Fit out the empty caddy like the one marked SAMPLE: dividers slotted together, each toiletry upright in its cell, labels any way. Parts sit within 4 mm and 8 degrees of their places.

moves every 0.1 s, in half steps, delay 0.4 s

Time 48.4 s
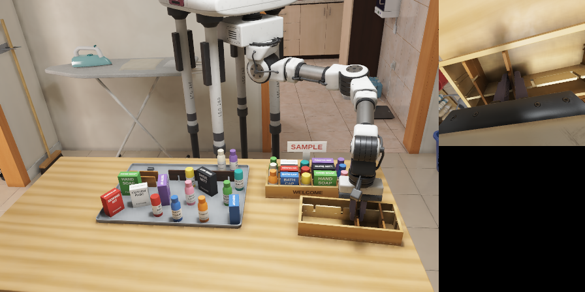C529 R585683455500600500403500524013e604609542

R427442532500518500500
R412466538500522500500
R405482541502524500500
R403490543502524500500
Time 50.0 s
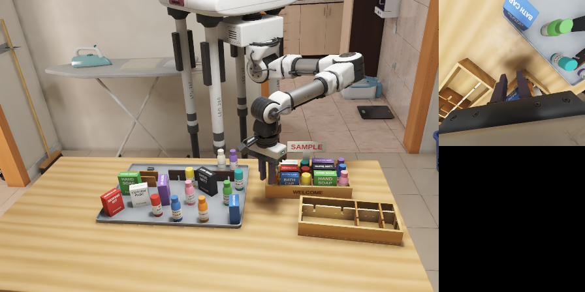C529 R522663484501600500430500572021e595596535

R403500543500524500500
R401500542502524500500
R401500542502524502500e421512462
R403502543500524502500
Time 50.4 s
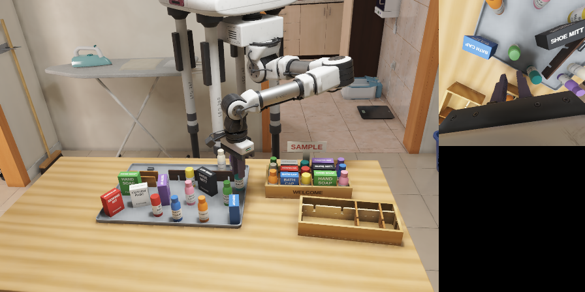C529 R500663493500600500445500583021e584596526

R403502543500526500500
R401500544500526500500
R401498544500524502500
R403500543500524502500
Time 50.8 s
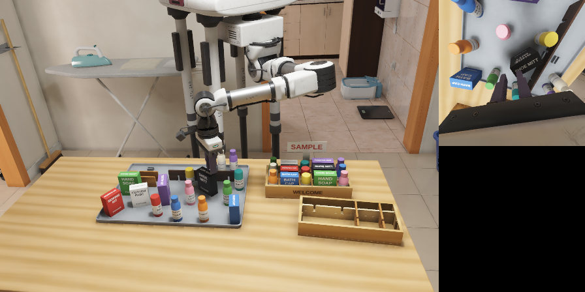C529 R479663503500600500461500592021e567596517

R403502543500524500500
R403502543500524500500
R401504542500524502500
R403510543500526502500
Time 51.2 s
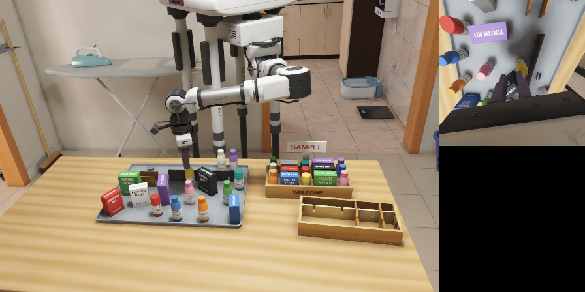C529 R457663513500600500480500598021e547597512

R407524541500524502500
R416536538500522500500
R442540526500514500500
R470536512498506502500
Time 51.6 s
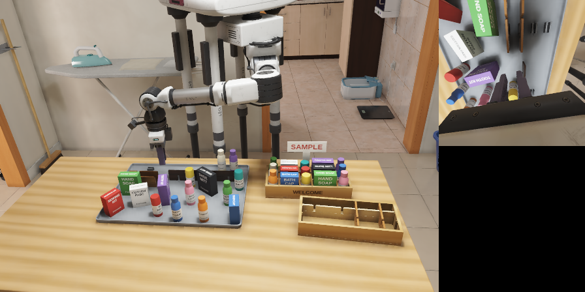C529 R436664522500600500498500600021e525598512

R490526503500502502500
R496514501500502502500
hold
hold
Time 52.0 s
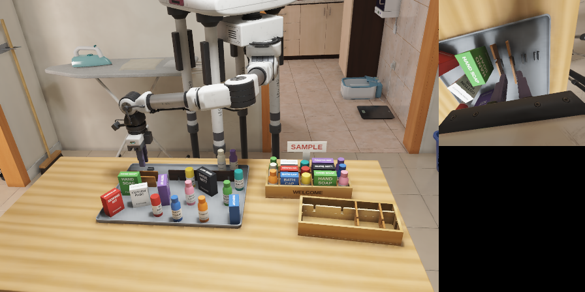C529 R419670530501600500514499599021e507603515

R500500500
hold
hold
R502520500
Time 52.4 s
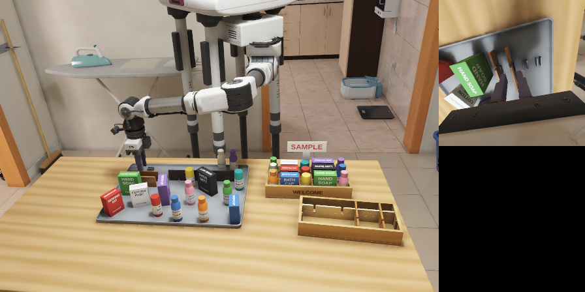C529 R417674531500600500515500599021e505605516

R502538500
R502540500
R500532500500502500500
R500518500
hold
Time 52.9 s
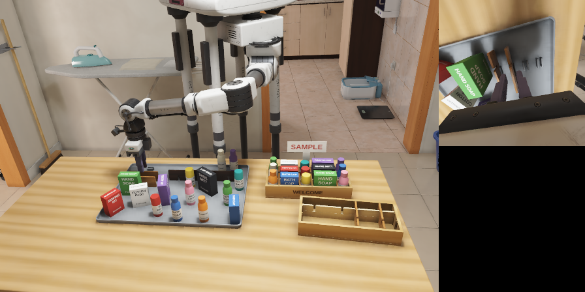C529 R417677531500600500515500599021e505606516

hold
R500500500500500500479
hold
hold
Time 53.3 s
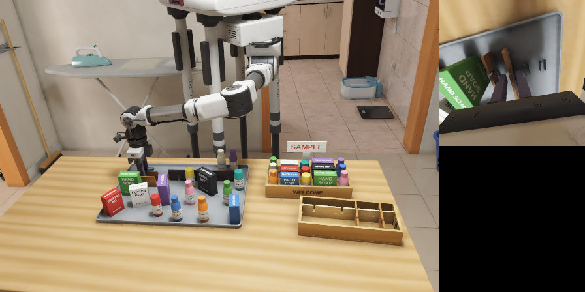C529 R417683531500600500516500599021e505609516

hold
hold
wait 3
R500472500
R500442500
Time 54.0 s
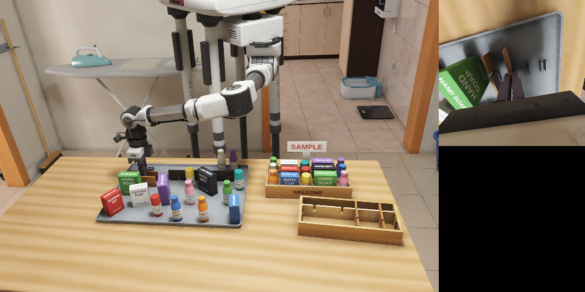C529 R417683531500600500516500599004e505609516

R500414500
R504402499500498500500
R526410488500492500500
R552432475500486498500
R576458464502480498500e577482485
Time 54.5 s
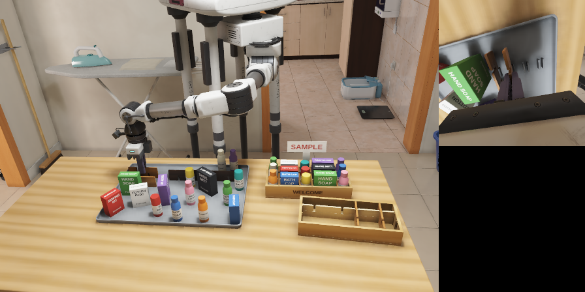C529 R417677531500600500516500599004e506606516

R591480459502476500500
R597492455500474500500
R599498456500472498500
R599500456500472498500
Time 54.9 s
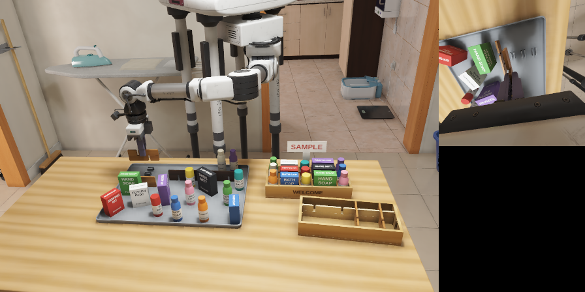C529 R423658528500600499510501599004e512596515

R599502456500474500500
R597502455500474500500
R597502455500474498500
R599502456500474498500
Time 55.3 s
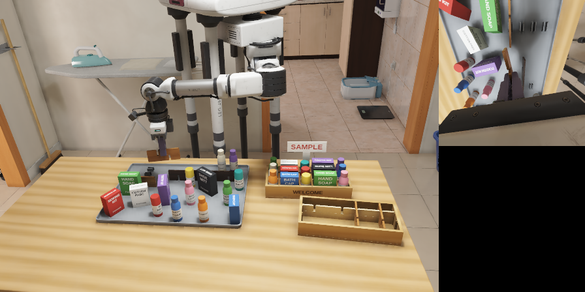C529 R444655518500600500491500600004e534594512

R599502456500474500500
R599500456500474500500
R597500455500474498500
R597502455500474498500e574508535
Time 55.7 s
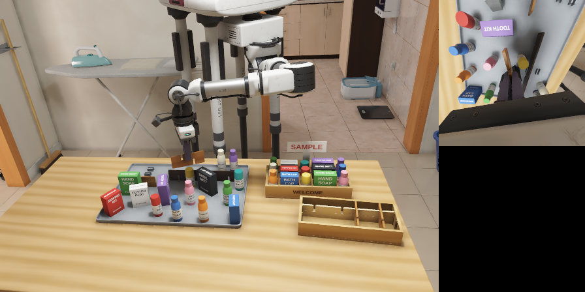C529 R465655509500600500471500596004e555593514

R599502456500474500500
R599502456500472500500
R600502454500472500500
R597500455500474500500
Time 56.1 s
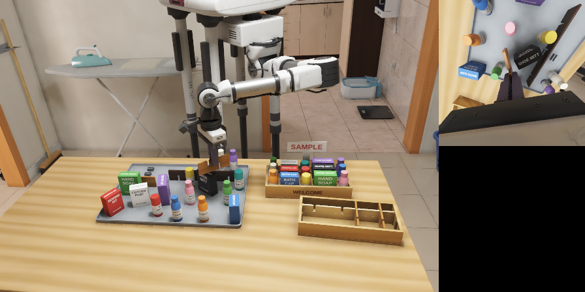C529 R486655499500600500452500588004e574593521

R597500455500474498500
R599502456500474498500
R599502456500474500500
R599500456500474500500
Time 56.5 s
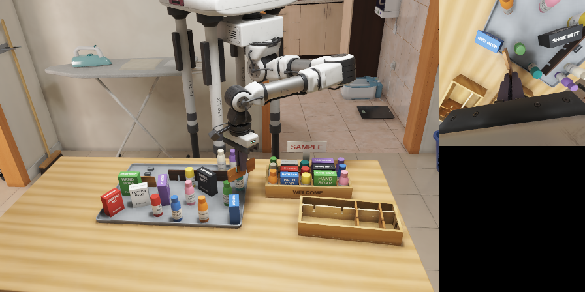C529 R508656489499600500435500576004e589594530

R597500455498474500500
R597502455498474498500
R599504456500474498500
R599508456500474500500
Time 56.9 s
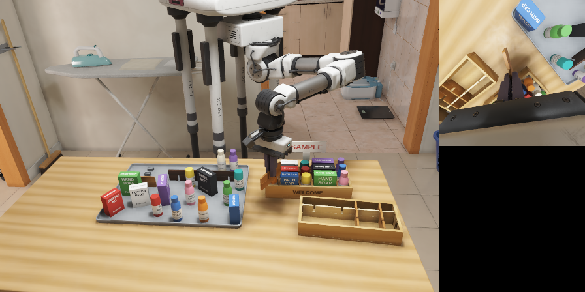C529 R530656479499600500421499562004e598595538

R597514455498474500500
R593526459498474500500
R584536464500476500500
R556540474500484498500
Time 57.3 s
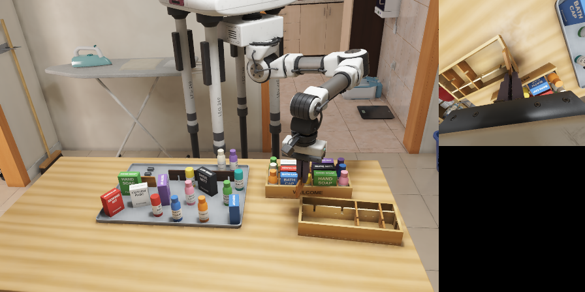C529 R551657469500600500411500545004e603596543

R528538486
R511526494498498498500
R504514499
hold
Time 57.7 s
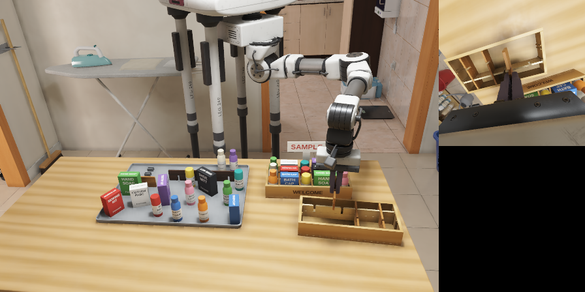C529 R571662460499600500404499527004e604599544

R500502500
hold
hold
hold
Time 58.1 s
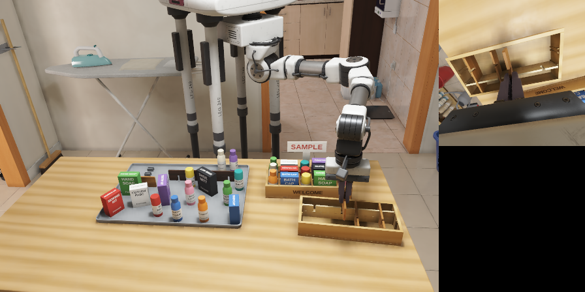C529 R575668458500600500403500524004e604602543

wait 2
R500502500498500502500
R500504500493498503500
R500504500489498505500
R500506500487500504500
R500508502487500504500
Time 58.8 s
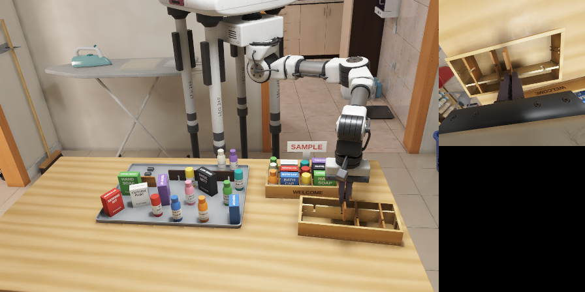C529 R575668458500600500403500524004e604602543

R500508502488500502500
R500508500490500503500
R502508502492500503500
R501508506
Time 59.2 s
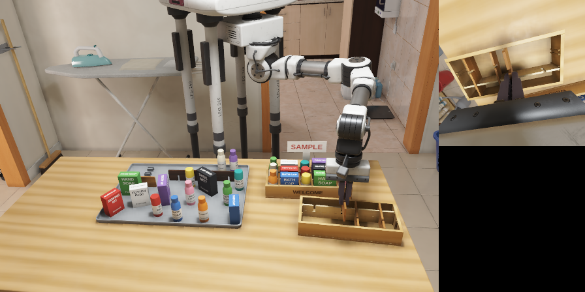C529 R575670458497600492403499523004e607604547

R501506506500500500500
R502504502504500499500
R502506502510500497500
R500508500512500498500
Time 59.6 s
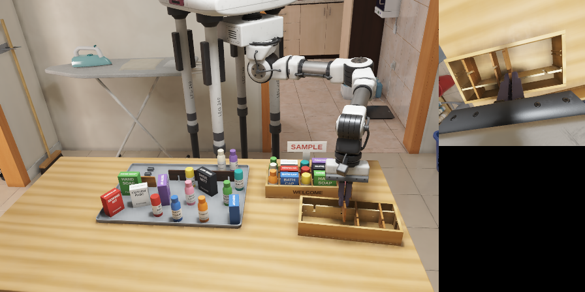C529 R575671458495599484403499523004e610606551

R500510500513500496500
R500510500513500496500
R500510500512500498500
R500512500510500497500
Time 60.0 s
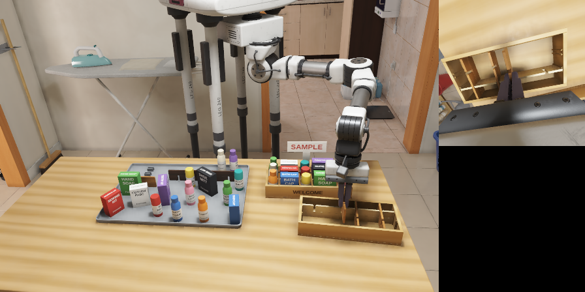C529 R575672458496599489403499523004e610606550

R500512500508500497500
R500512500
R500512502502500500500
R502512502
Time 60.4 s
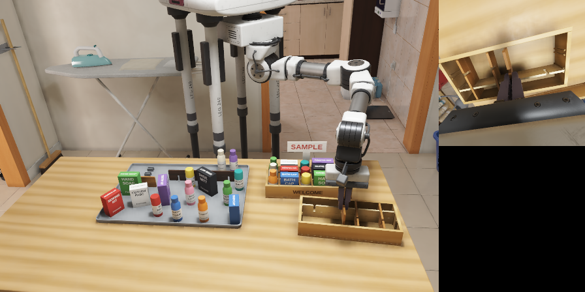C529 R575674458498600497403499523004e606606545

R502512500
R502512500
R500510500
R500510500
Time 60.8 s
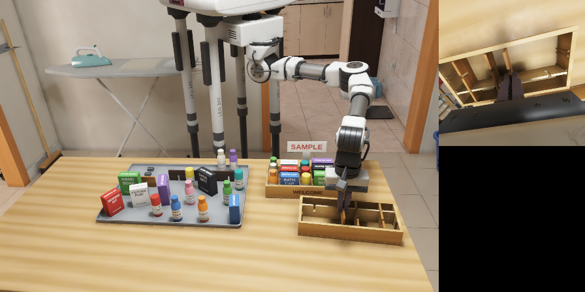C529 R575677458499600500403499523004e605607543

R500510502
R500510502
R500512500
R500512500
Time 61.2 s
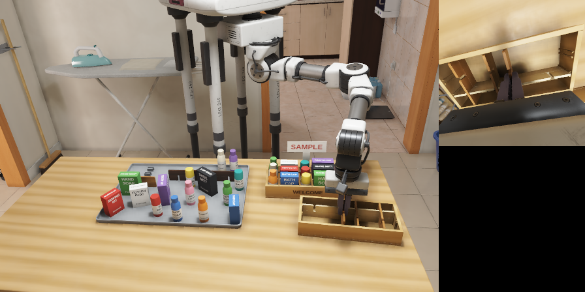C529 R575679458499600500403499523004e604608543

R500510500
R500506500
hold
hold
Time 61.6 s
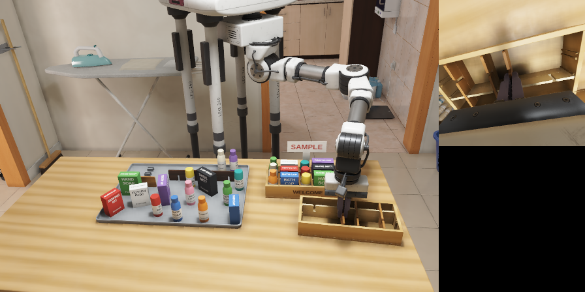C529 R575682458499600500403499523004e604609543

R500504500500500500510
R500504500500500500509
hold
hold
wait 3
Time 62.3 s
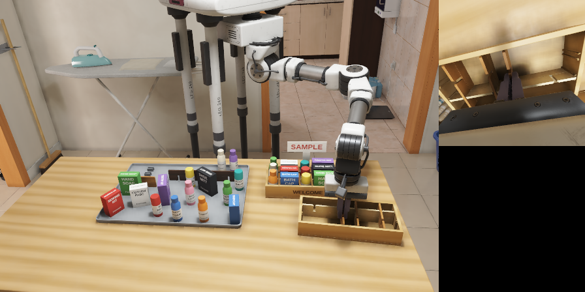C529 R575682458499600500403499523004e604610543

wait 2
R500472500
R495444503
R476428511500506500500
R453426517500512500500
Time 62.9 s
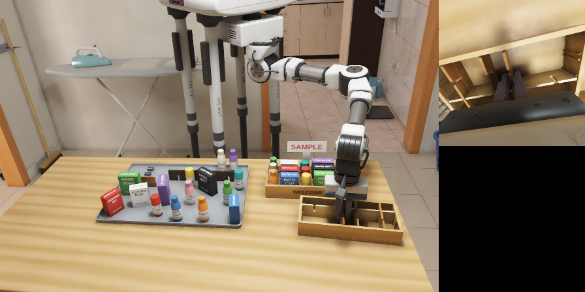C529 R575683458499600500403499523013e604610543

R430442526500518500500e496476497
R412462534502524500500
R404480537502526500500
R402488536500526500500
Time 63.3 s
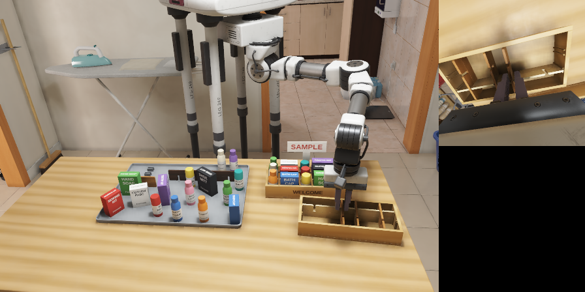C529 R573673459499600500403499525013e605604543

R400494538500526500500
R402498538500526500500
R402500538502526500500
R402500538502526500500
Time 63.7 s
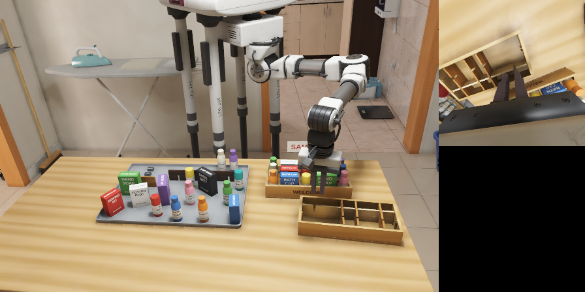C529 R556663466500600500408499540013e603600542

R400498538500526500500
R402498538500526502500
R402500538500526502500
R402500538500526500500
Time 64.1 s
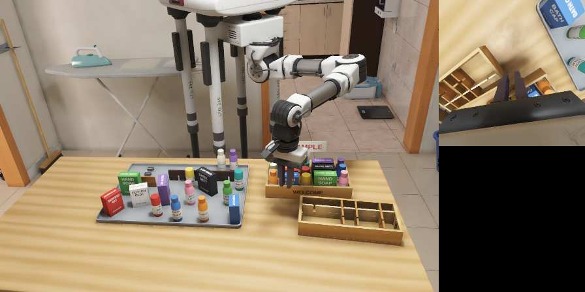C529 R534662475500600500418500558013e599598537

R400498536500526500500
R400498538502526500500
R402500538500526500500
R402500538500526502500
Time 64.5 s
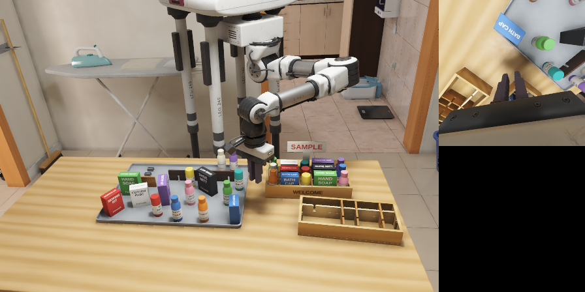C529 R512662483500600500431500573013e590598530

R402498538500526502500
R402498538500526500500
R402500538500526500500
R402500538500526500500
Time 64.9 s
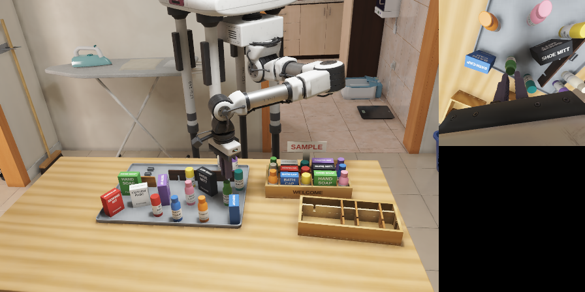C529 R491662492501600500447500585013e576597521

R402498538500526500500
R402498538500526502500
R402500538500526502500
R402500536500526500500
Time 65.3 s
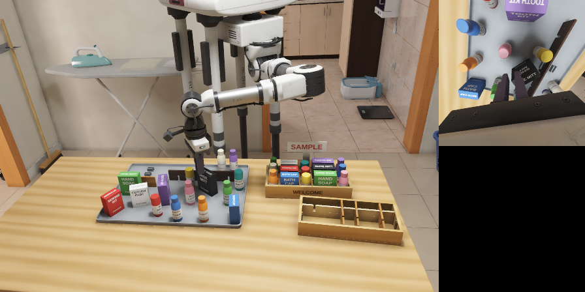C529 R469662500500600500465500594013e558597514

R402500538500526500500e401510502
R402500538500526502500e406516507
R402504538500526502500
R406508537500524502500
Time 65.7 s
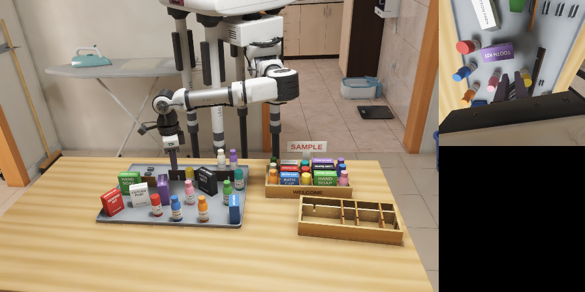C529 R448661509500600500484500599013e538598511

R429510528498520500500
R455512516498512500500
R477510507500506502500
R489506505
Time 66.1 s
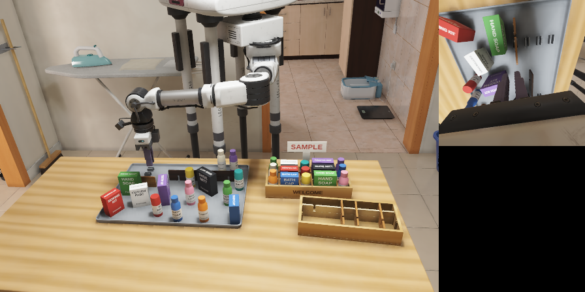C529 R426662517500600501504499600013e516600513

R495502503
R498500502500502500500
R498500500
hold
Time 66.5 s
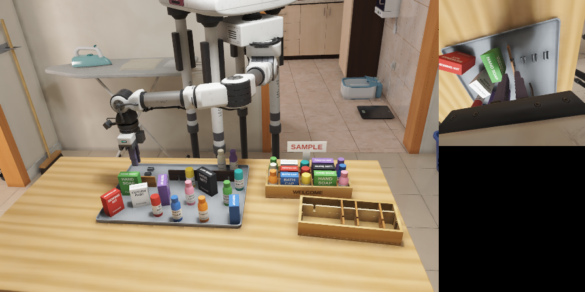C529 R415664522500600500515500599013e505602516

hold
R500526500
R500550500
R500564500
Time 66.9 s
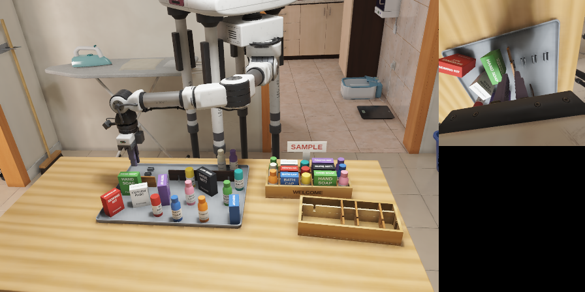C529 R414664522500600500516500599013e504602516

R500566500
R500556500
R500540500
R500520500
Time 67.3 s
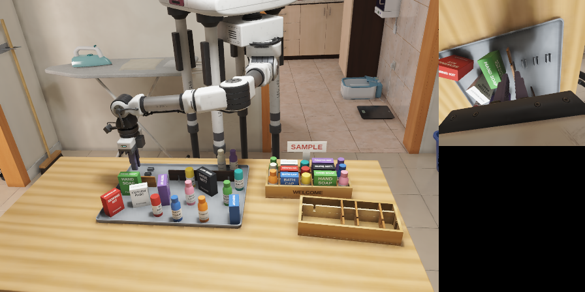C529 R414670522500600500516500599013e504605516

hold
hold
R500500498500500500487
hold
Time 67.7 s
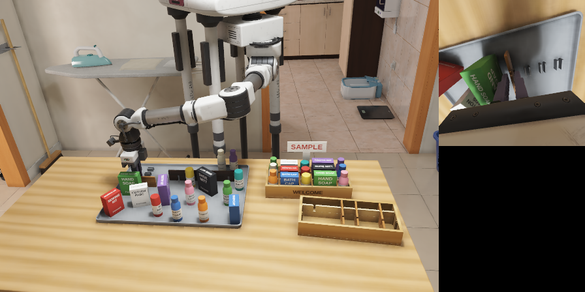C529 R414682522500600500516500599013e503611516

hold
hold
hold
hold
R500500500
